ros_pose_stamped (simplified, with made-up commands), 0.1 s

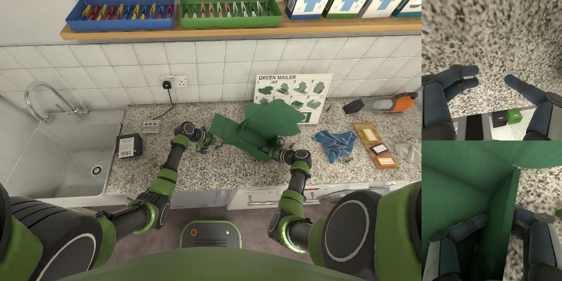R 567 -342 17, 71 0 -71, 2 -100 1, 7, tips 0 -14 129, 12 16 133, -12 5 128. L 525 -1 50, 1 -22 -98, 6 -97 22, 40, tips 0 29 129, 12 -28 131, -12 -28 131. Base. Head 0 60. Camera 98 2 895, 50 0 -87, 0 -100 0
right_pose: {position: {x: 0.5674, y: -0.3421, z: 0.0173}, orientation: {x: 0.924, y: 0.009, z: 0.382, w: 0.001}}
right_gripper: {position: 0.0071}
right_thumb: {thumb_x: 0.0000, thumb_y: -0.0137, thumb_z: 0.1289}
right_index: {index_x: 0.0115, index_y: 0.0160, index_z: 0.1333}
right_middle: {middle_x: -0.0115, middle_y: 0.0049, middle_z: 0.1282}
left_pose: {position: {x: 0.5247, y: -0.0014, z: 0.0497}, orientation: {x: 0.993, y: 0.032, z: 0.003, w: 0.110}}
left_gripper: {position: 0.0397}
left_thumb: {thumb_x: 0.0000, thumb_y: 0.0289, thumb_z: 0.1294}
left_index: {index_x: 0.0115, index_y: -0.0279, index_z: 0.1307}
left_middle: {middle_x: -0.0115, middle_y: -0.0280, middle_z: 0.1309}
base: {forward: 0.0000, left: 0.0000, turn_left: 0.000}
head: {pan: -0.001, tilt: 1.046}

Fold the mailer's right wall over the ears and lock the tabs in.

right_pose: {position: {x: 0.5680, y: -0.3478, z: 0.0111}, orientation: {x: 0.916, y: 0.020, z: 0.401, w: 0.009}}
right_gripper: {position: 0.0000}
right_thumb: {thumb_x: 0.0000, thumb_y: 0.0022, thumb_z: 0.1189}
right_index: {index_x: 0.0115, index_y: -0.0016, index_z: 0.1230}
right_middle: {middle_x: -0.0115, middle_y: -0.0012, middle_z: 0.1235}
left_pose: {position: {x: 0.5249, y: -0.0006, z: 0.0398}, orientation: {x: 0.994, y: 0.032, z: 0.004, w: 0.107}}
left_gripper: {position: 0.0404}
left_thumb: {thumb_x: 0.0000, thumb_y: 0.0288, thumb_z: 0.1296}
left_index: {index_x: 0.0115, index_y: -0.0279, index_z: 0.1312}
left_middle: {middle_x: -0.0115, middle_y: -0.0282, middle_z: 0.1308}
base: {forward: 0.0000, left: -0.0001, turn_left: 0.000}
